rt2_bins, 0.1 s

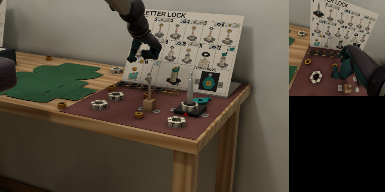R 474 -327 132, 14 32 -94, 92 -39 0, 19, tips 17 22 106, 17 71 107, 6 43 75, -10 40 66, -21 39 59. Base. Camera -751 -866 465, 87 37 -32, 39 -92 1

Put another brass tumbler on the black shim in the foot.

0 133 144 120 130 127 132 204 128 128 128 128 128 128 128 128 128 128 128 128 128 128 128 128 128 128
